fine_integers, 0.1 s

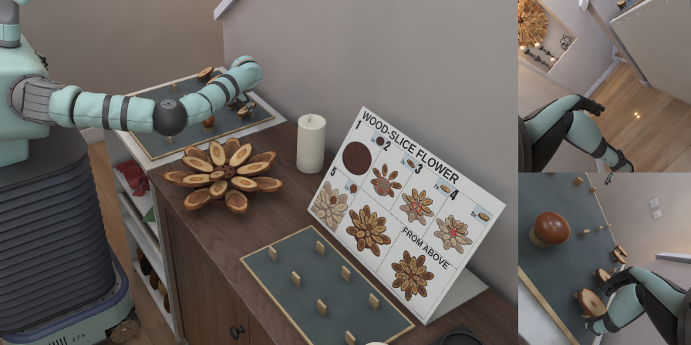R 668 -223 877, 34 1 -94, -1 100 0, 49, tips 13 8 105, 17 70 106, 3 69 105. L 179 491 809, 0 0 -100, -100 0 0, 81, tips 13 10 103, 18 -89 104, 3 -90 105. Base. Camera -70 -1558 1816, 40 68 -62, 86 -51 -1
66776,-22289,87702,-159,27993,68,4893,1258,821,10470,1733,7027,10557,341,6921,10532,17883,49096,80860,22200,-22226,82,8060,1275,1042,10328,1781,-8906,10425,344,-8955,10524,0,0,0

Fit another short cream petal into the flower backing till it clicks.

67068,-22254,86519,-197,27964,118,4100,1258,1228,10470,1734,6686,10557,341,6410,10533,17866,49118,80846,22201,-22227,66,8060,1270,1030,10332,1781,-8902,10426,342,-8952,10525,9,-7,-1
